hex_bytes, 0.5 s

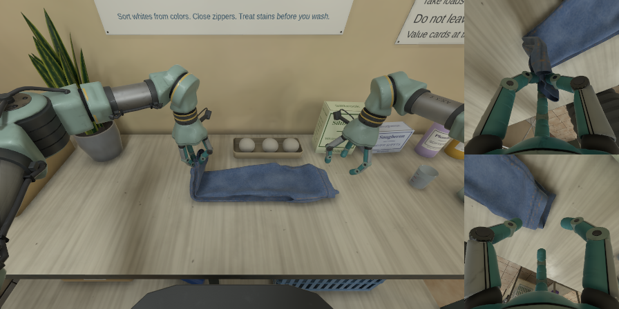R 348 462 478, -14 99 0, 99 14 -3, 71, tips 0 -44 146, 38 22 147, -38 22 147. L -112 445 462, 3 100 0, 100 -3 0, 5, tips 0 14 145, 9 -5 146, -7 -2 147. Base. Head 0 42. Camera 1447, 0 67 74, 100 0 0

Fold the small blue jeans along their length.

8008008008008008007F480080080080080080080080080080A9FD8968547F686AC22800800800800800800800800800800800800800800
